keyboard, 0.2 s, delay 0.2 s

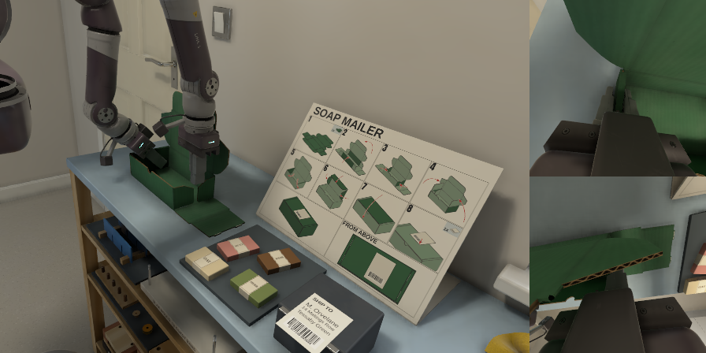R -116 402 792, 1 100 1, 69 0 -72, 0. L -256 452 974, 49 74 47, 68 2 -73, 18. Base. Camera 479, 5 43 90, 99 -11 0

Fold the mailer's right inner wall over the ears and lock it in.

R> d28 f11 s31 L> r1 x18
